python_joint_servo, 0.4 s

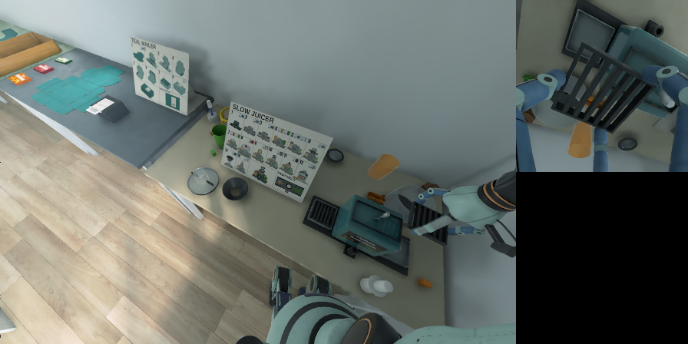R joints 36 1 122 8 51 -110, 286 -204 991, 0 1 -100, 34 94 1, 93, tips 0 -52 147, 50 26 147, -49 26 147. Torso joints 228. Base. Camera 43 226 1462, 52 12 -85, 23 -97 0
arm.servo_j([0.621, 0.009, 2.121, 0.136, 0.887, -1.927])
arm.gripper.move(0.093)
arm.move_thumb(0.000, -0.052, 0.147)
arm.move_index(0.050, 0.026, 0.147)
arm.move_middle(-0.049, 0.026, 0.147)
torso.move(0.228)
base.move(0.000, 0.000, 0.000)

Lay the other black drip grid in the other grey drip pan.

arm.servo_j([0.718, 0.213, 2.132, 0.172, 0.682, -2.154])
arm.gripper.move(0.078)
arm.move_thumb(0.000, -0.044, 0.146)
arm.move_index(0.030, 0.020, 0.146)
arm.move_middle(-0.029, 0.020, 0.145)
